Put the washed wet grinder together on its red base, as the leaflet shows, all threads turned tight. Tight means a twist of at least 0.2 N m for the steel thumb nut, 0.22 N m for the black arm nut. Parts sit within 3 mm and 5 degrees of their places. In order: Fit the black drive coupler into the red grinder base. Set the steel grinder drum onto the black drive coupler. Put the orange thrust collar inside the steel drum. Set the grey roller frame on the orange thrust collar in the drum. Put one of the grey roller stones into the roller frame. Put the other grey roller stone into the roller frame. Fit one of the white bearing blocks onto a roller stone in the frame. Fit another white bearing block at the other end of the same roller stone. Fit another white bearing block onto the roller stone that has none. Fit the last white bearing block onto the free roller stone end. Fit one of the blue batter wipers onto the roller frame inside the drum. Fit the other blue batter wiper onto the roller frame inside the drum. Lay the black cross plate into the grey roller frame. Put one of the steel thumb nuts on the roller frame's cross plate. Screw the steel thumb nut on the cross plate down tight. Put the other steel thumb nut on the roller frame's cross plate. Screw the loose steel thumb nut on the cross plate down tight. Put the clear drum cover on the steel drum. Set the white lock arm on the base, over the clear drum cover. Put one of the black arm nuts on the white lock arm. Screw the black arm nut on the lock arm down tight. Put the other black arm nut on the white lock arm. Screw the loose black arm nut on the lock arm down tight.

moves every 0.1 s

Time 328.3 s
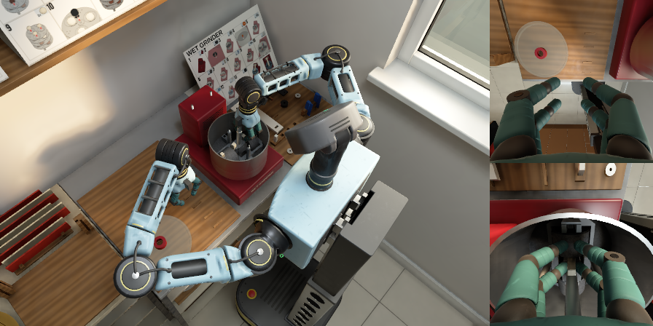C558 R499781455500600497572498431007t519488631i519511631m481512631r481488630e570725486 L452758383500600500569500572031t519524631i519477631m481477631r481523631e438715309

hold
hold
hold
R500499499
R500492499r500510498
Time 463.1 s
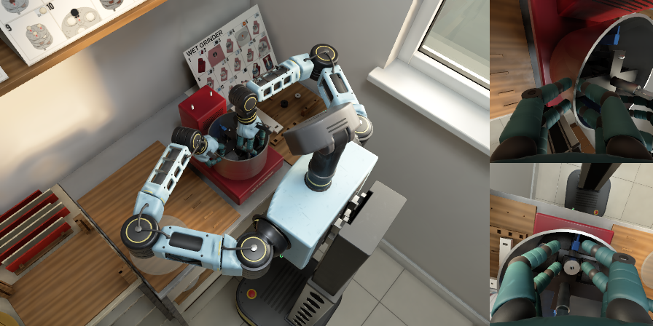C558 R505772437517598492459499409027t519478631i519522631m481523631r481478631e559722484 L473775428532589534562454564000t519508631i519494630m481493630r481507630e435726336

R503500505501458500500t500504500i500495500m500494500r500505500
R502500502501482500500t500504500i500495500m500494500r500501500
R501500499500506500500t500504501m500499500
R500499495500532500500t500503499i500493498m500492497r500509497e504497501
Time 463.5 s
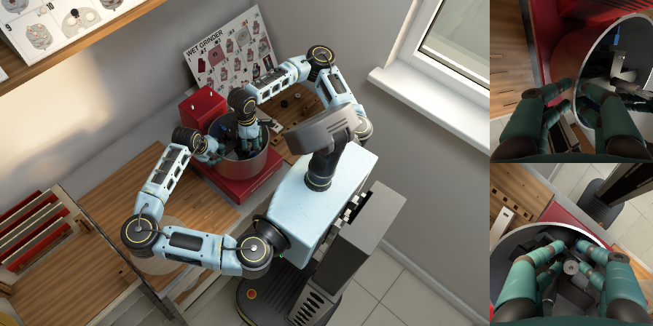C558 R505772438519598498489500401016t519484631i519516631m481518632r481480632e557723483 L473775428532589534562454564000t519508631i519494630m481493630r481507630e435726336

R499499493500551500500t500509496i500484493m500482492r500520493e508497502 L501498500
R497499493500562500500t500513493i500479489m500475488r500526488e511498503
R496500493500566500500t500509496i500485492m500477490r500524490e512500503
R495499494499568500500t500503499i500494497m500479491r500522491e514499503
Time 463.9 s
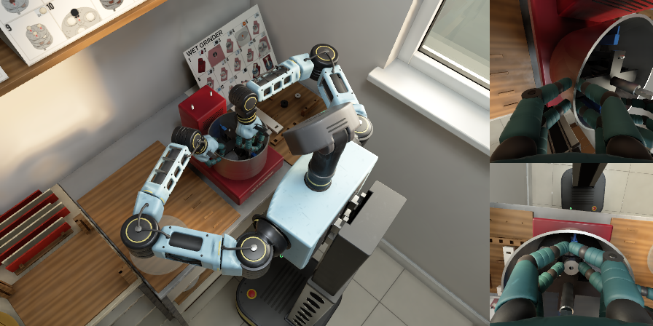C558 R504772436514598487431500428000t519492627i519503626m481517631r481482631e560722484 L473775429532589534562454564000t519508631i519494630m481493630r481507630e435726336

R494499495499566500500t500501500i500498499m500483493r500517493e515497503
R495499497499556500500t500497501i500504501m500488495r500512495
R496499498500542500500t500490503i500513504m500498499r500503499
R499499499500518501500t500487503i500518505m500504500r500496500
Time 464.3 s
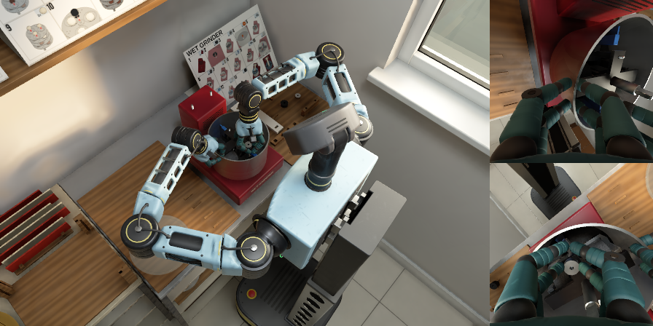C558 R501772434504598481402501483000t519489628i519505626m481518631r481482631e565721485 L473775429532589534562454564000t519508631i519494630m481493630r481507630e435726336

R502500499500495501500m500505500r500495500
R506500501500468500500m500504500r500495500
R508500502500449500500r500498500
R508499503500438500500i500502500m500501500e485502497
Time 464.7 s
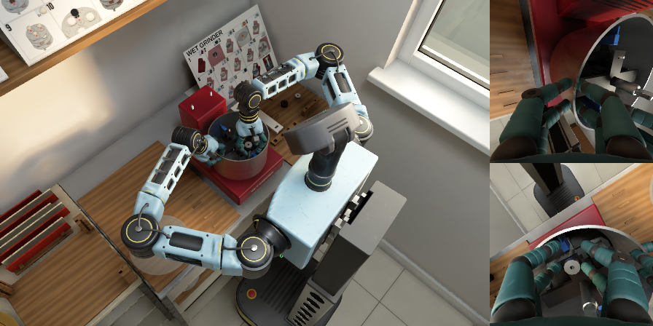C558 R502772435507598482406500465027t519478631i519522631m481523631r481477631e564722485 L473775429532589534562454564000t519508631i519494630m481493630r481507630e435726336

R508500504500434500500e484499496
R507500506500433500500m500499500 Lt500480489m500526484r500469477
R506500507501434500500t500505500i500495500m500495500r500505500
R504499506501444500500i500495500
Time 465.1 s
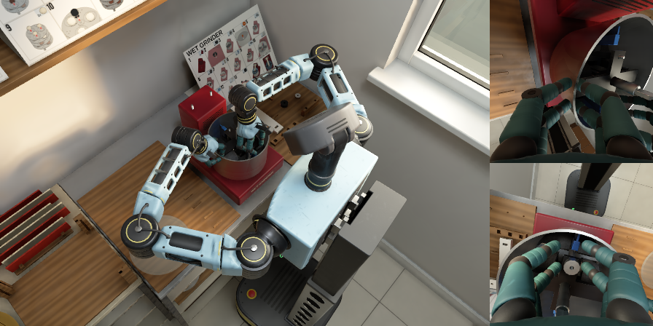C558 R505772437517598492459499409027t519478631i519522631m481522631r481478631e559723484 L473775429532589534562454564000t519508631i519494630m481493630r481507630e436726336

R503499504501458500500t500505500i500495500m500495500r500505500
R502499501500482500500t500504500i500495500m500495500r500505500
R502499499500505500500t500502499i500496498m500495498r500505498
R500500496500532500500t500507497i500487495m500485495r500515495e504498501
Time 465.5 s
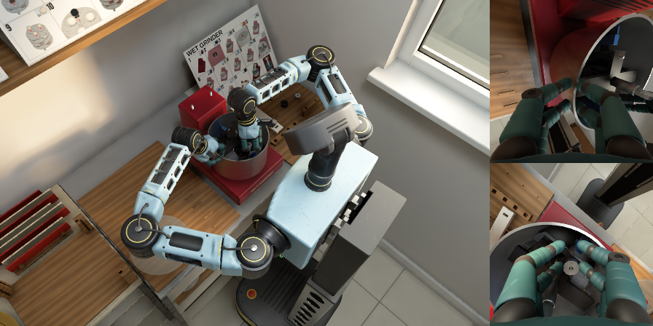C558 R505772438519598498489500401015t519484631i519516631m481519632r481481632e557723483 L473775429532589534562454564000t519508631i519494630m481493630r481507630e436726336

R499500493500551500500t500513494i500479490m500476489r500524489e508497502
R497500492500563500500t500514494i500479489m500473487r500527487e511498503
R496499493500567500500t500508496i500487493m500474487r500525488e513498503
R495499494500568500500t500501500i500498499m500483493r500517493e514497503
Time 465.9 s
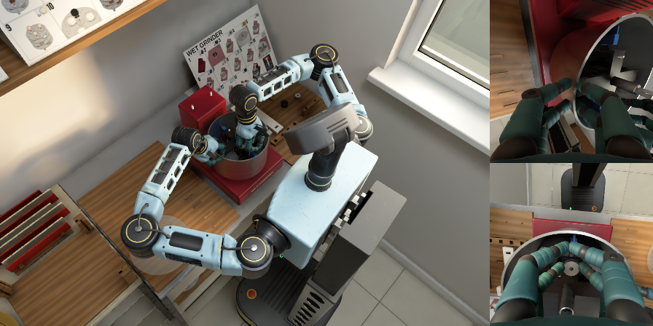C558 R504772436515598489438500421000t519492627i519503625m481518631r481483631e560722484 L473775429532589534562454564000t519508631i519494630m481493630r481507630e436726336

R494499495499566500500t500497501i500504501m500488495r500512495
R494499497499556500500t500494502i500508503m500492497r500508497
R496499498499542501500t500490502i500513504m500499499r500500499
R499499499500519501500t500488503i500516504m500504500r500495500
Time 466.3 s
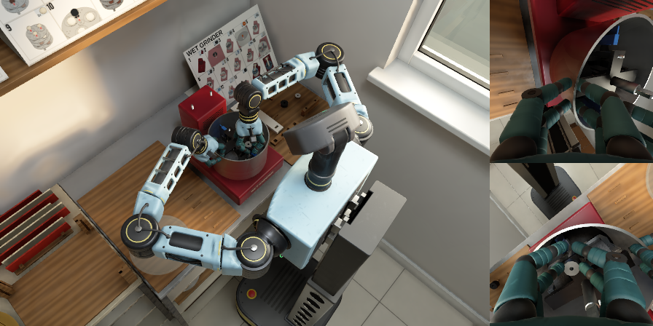C558 R501772434503598481401500488008t519486629i519510628m481519631r481482631e565722485 L473775429532589534562454564000t519508631i519494630m481493630r481507630e435726336

R502500499500495501500t500491502i500513503m500504500
R505500501500469500500m500504500r500495501
R507500502500449500500i500503501m500502500r500498500e489500498
R508500503500437500500r500499500
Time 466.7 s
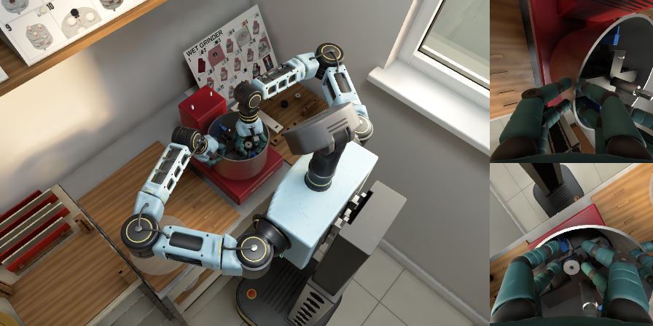C558 R502772434506598482406500465029t519477631i519522631m481523631r481477631e564722485 L473775429532589534562454564000t519508631i519494630m481493630r481507630e435726336

R508500504500433500500
R507499506500433500500
R506499507501435500500t500505500i500495500m500496500r500504500
R505499506501444500500e489499497
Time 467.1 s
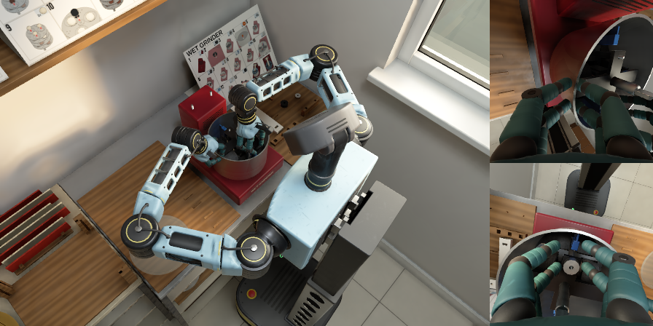C558 R505772437517598492459499409027t519478631i519522631m481523631r481478631e559723484 L473775429532589534562454564000t519508631i519494630m481493630r481507630e436726336

R503499504501458500500t500505500i500495500m500496500r500504500
R502500501501482500500t500505500i500495500m500496500r500504500
R501500499500506500500m500496500r500504500
R500500496500532500500m500498500r500499500
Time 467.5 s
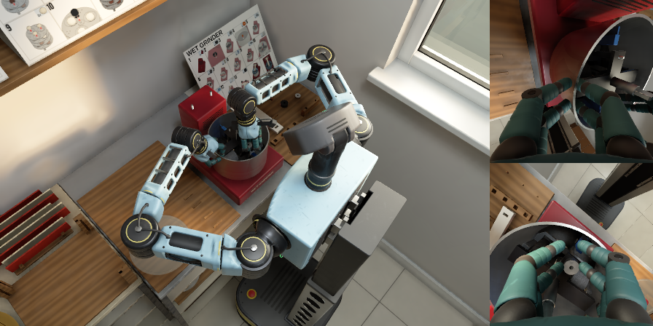C558 R505772438519598498491500400016t519484631i519516631m481519631r481481631e557723483 L473775429532589534562454564000t519508631i519494630m481493630r481507630e436726336

R499499493500551500500t500503499i500494498m500494498r500506498
R497500492500562500500t500507497i500488495m500487495r500513495e511498503
R496499492500566500500t500509496i500485493m500483493r500518493e513496503
R495499494499567500500t500506497i500490495m500484494r500516494e515496503
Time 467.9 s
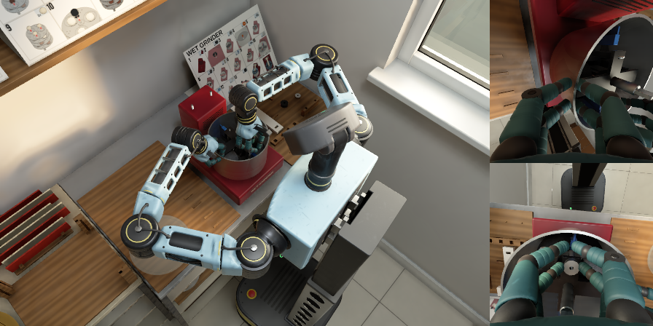C558 R504772435514598487431500428000t519491628i519506627m481518631r481482631e560722484 L473775429532589534562454564000t519508631i519494630m481493630r481507630e436726336

R494499495499566500500t500502499i500496498m500485495r500515495
R495499497499556500500t500498500i500502500m500490496r500510496
R496499498500542500500t500491502i500511503m500498499r500502499
R499499499500518500500t500487503i500517504m500504500r500496500
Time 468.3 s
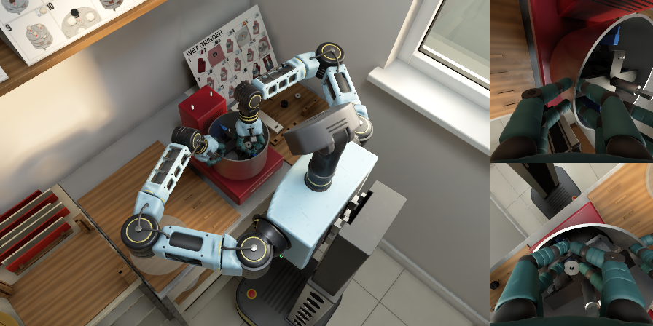C558 R501772434503598481401501488002t519489629i519507627m481519631r481482631e565722485 L473775429532589534562454564000t519508631i519494630m481493630r481507630e436727336

R502499499500495501500t500488503i500515504m500504501r500495501
R506500500500469501500t500493501i500510502m500504500r500495500
R508500502500449500500r500497500e489500498
R508500503500437500500m500501500r500499500
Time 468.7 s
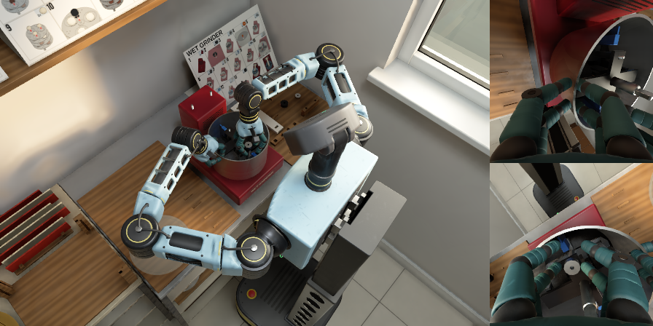C558 R502772434506598482406500465028t519477631i519522631m481523631r481477631e564722485 L473775429532589534562454564000t519508631i519494630m481493630r481507630e435726336

R508499505500433500500
R507499506500433500500
R506500507501435500500t500505500i500495500m500495500r500505500
R504500506501444500500e487499496
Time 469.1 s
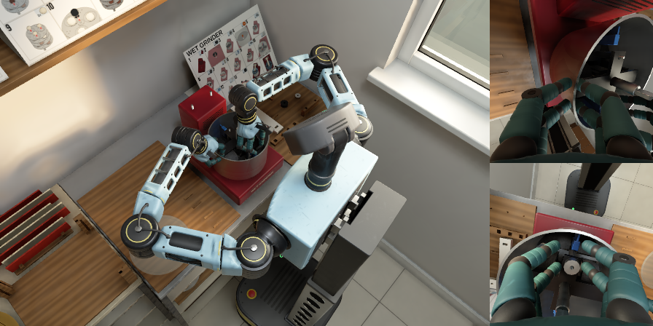C558 R505772437517598492459499409027t519478631i519522631m481522631r481478631e559723484 L473775429532589534562454564000t519508631i519494630m481493630r481507630e436726336

R503500504501458500500t500505500m500495500r500505500
R502499501500482500500t500505500i500495500m500495500r500505500
R501499498500506500500t500502500i500496499m500495499r500505499
R500499496500532500500t500507497i500487495m500485495r500514495
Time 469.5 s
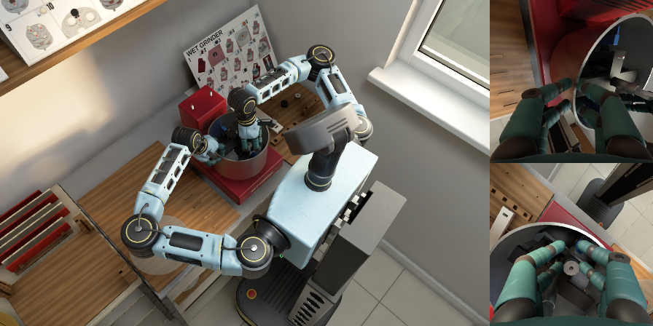C558 R505772438519598498489500401015t519484631i519516631m481519632r481481632e557723483 L473775429532589534562454564000t519508631i519494630m481493630r481507630e436726336

R499500493500551500500t500513494i500479490m500476489r500524489
R497500492500562500500t500513494i500480490m500475488r500525488e511498503
R496500493500566500500t500506497i500489495m500477489r500523490e513497503
R494499494500568500500t500499500i500501500m500486494r500514494e514496503
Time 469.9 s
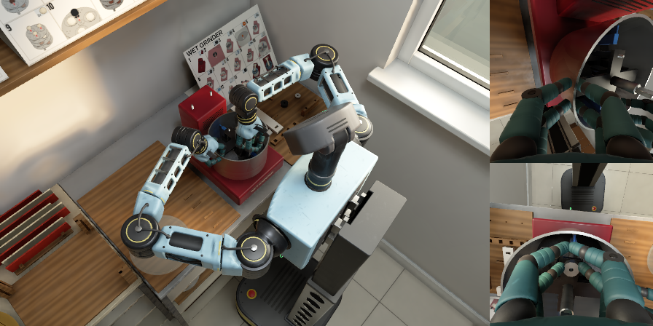C558 R504772435514598487431500428000t519492627i519503626m481517631r481483630e560722484 L473775429532589534562454564000t519508631i519494630m481493630r481507630e436726336

R494500496499566500500t500495501i500506502m500491496r500508497e515499503
R494499497499557500500t500493502i500509503m500494498r500505498e514497503
R496499499499544500500t500490503i500514504m500500499r500499500
R498499499500526500500t500490503i500514504m500504501r500496501
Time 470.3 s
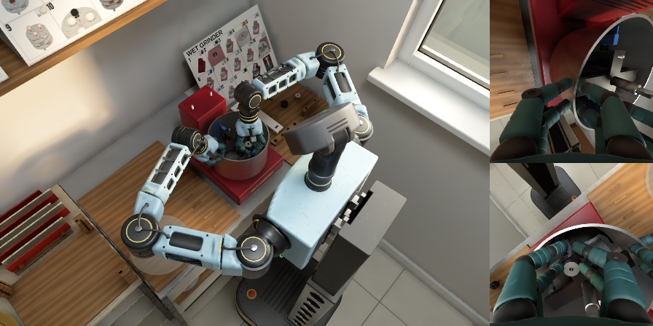C558 R501772434503598481401500488011t519484629i519512628m481519631r481481631e565721485 L473775429532589534562454564000t519508631i519494630m481493630r481507630e436726336

Ri500511503m500504501r500495501
R501500499500504501500m500504500
Rm500502500r500498500
Rt500499500
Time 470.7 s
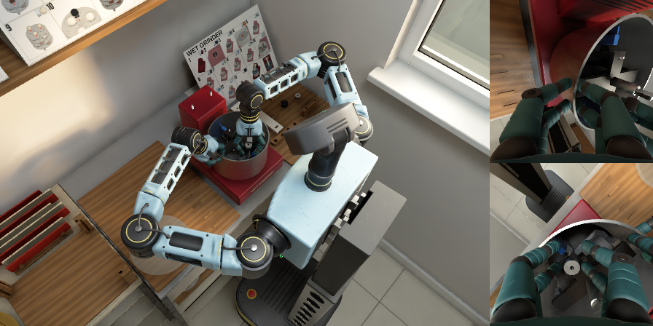C558 R501772434500598481400500499027t519478631i519522631m481523631r481477631e566721485 L473775429532589534562454564000t519508631i519494630m481493630r481507630e435726336

Ri500501500
R502499500500495500500
R503499500500485500500
R505499501500471500500
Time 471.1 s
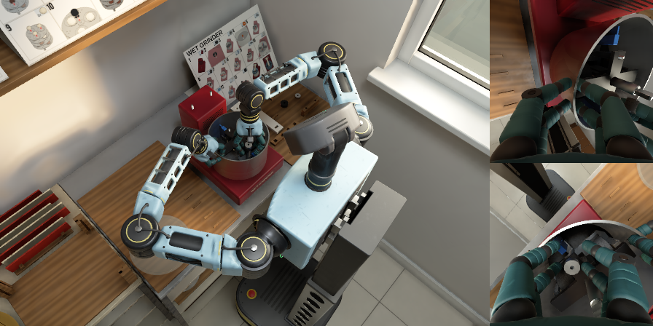C558 R501772434501598481400500494029t519477631i519523631m481523631r481477631e566721485 L473775429532589534562454564000t519508631i519494630m481493630r481507630e435726336

R507500501500455500500
R508500502500444500500
R508500503501437500500e485500497
R507499505501436500500
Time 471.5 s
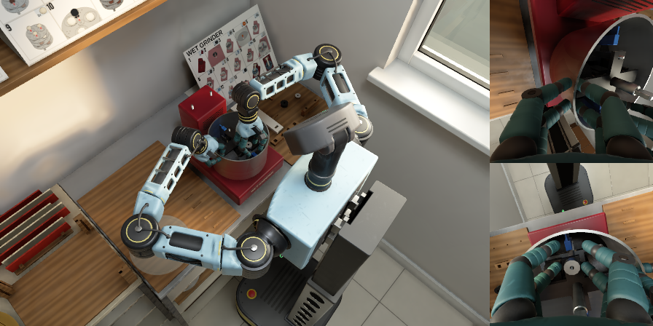C558 R503772435510598483415500447029t519477631i519523631m481523631r481477631e562723485 L473775429532589534562454564000t519508631i519494630m481493630r481507630e436726336

R506499506501435500500
R505499506500442500500t500506500i500494500m500495500r500505500
R504500505500452500500
R503500503500471500500t500506500i500494500m500495500r500505500
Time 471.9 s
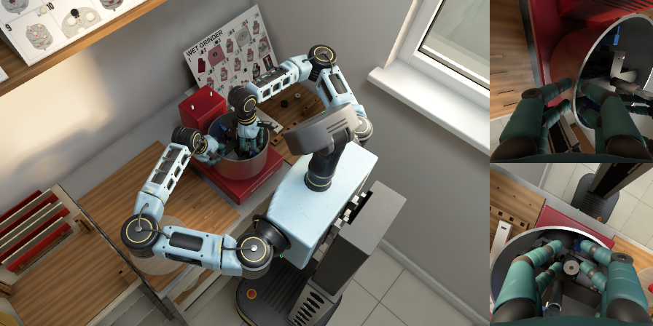C558 R505772438518598495478499402021t519481631i519519631m481520631r481480631e558723484 L473775429532589534562454564000t519508631i519494630m481493630r481507630e435727336

R501500500501494500500t500504500i500495500m500495500r500505500
R500499497501519500500t500504498i500493497m500493497r500508497e501496500
R499499494500541500500t500509496i500486494m500484494r500516494
R498499493500555500500t500511495i500483492m500479491r500521491
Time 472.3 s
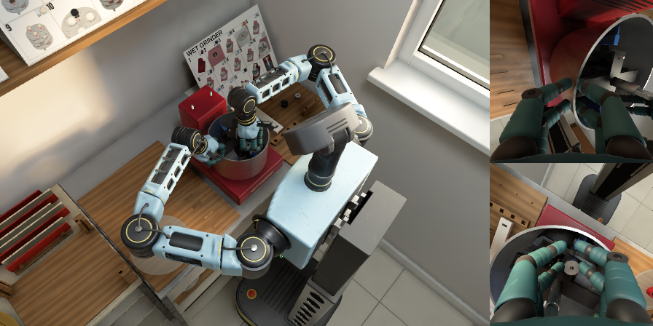C558 R505772437518598494469500405007t519488629i519511629m481518631r481482631e558723484 L473775429532589534562454564000t519508631i519494630m481493630r481507630e436726336

R497500493500562500500t500508497i500488494m500481492r500519492 Lr500470478
R496499493500564500500t500503498i500494497m500482492r500518492e513497503
R495499495499564500500t500497502i500504502m500491497r500509497
R495499496499559500500t500496501i500505502m500492497r500507497
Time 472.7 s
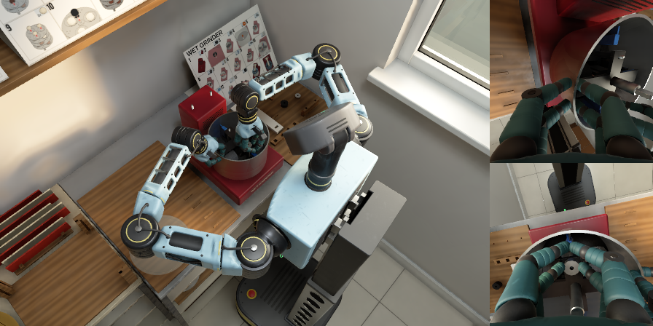C558 R503772435510598484413501450000t519491628i519505627m481518631r481483631e562722485 L473775429532589534562454564000t519508631i519494630m481493630r481507630e435726336

R495499498499548500500t500492502i500510503m500497498r500502498
R498499499500529501500t500489502i500514503m500502500r500497500
R501499499500506501500t500489502i500514503m500504500r500495500
R504500500500482501500t500493501m500504500r500495501
